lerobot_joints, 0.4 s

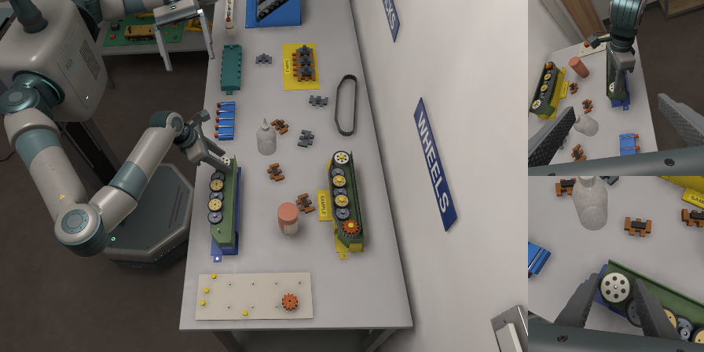R joints 85 54 -87 129 -115 74 54, 584 -206 103, 43 18 -88, 40 -92 0, 54. L joints 77 31 -42 132 -94 84 10, 486 -5 331, 26 -71 -66, -96 -16 -22, 128. Torso joints 735. Base. Camera 844 -901 1122, -10 53 -84, 99 10 -6
{"right_j1.pos": 85.3, "right_j2.pos": 54.2, "right_j3.pos": -87.3, "right_j4.pos": 128.7, "right_j5.pos": -115.3, "right_j6.pos": 73.7, "right_j7.pos": 54.1, "right_grip.pos": 42, "left_j1.pos": 77.0, "left_j2.pos": 30.6, "left_j3.pos": -42.4, "left_j4.pos": 132.2, "left_j5.pos": -94.4, "left_j6.pos": 84.5, "left_j7.pos": 9.9, "left_grip.pos": 100, "t1.pos": 735.0, "forward.pos": 0.0, "left.pos": 0.0, "turn_left.pos": 0.0}

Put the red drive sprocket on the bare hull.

{"right_j1.pos": 88.4, "right_j2.pos": 55.9, "right_j3.pos": -85.3, "right_j4.pos": 126.9, "right_j5.pos": -110.2, "right_j6.pos": 75.0, "right_j7.pos": 50.9, "right_grip.pos": 42, "left_j1.pos": 77.0, "left_j2.pos": 30.5, "left_j3.pos": -42.4, "left_j4.pos": 132.2, "left_j5.pos": -94.4, "left_j6.pos": 84.5, "left_j7.pos": 10.0, "left_grip.pos": 100, "t1.pos": 735.0, "forward.pos": 0.0, "left.pos": 0.0, "turn_left.pos": 0.0}
